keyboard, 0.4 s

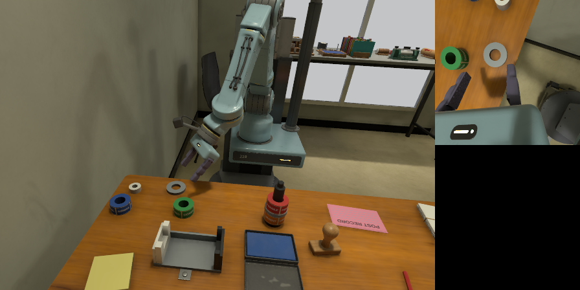R -72 404 609, -58 77 -27, -42 0 91, 68. Camera 465, 2 49 87, 100 -5 0

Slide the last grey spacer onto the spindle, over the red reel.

> a11 f12 s4
